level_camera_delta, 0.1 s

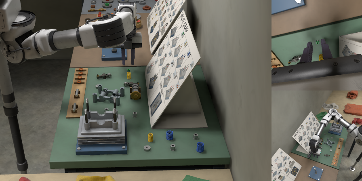R -40 849 1656, 0 100 0, 100 0 3, 25. Base. Camera 890, -1 51 86, 100 1 0

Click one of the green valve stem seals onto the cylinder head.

R500505499500500500500 B500500500
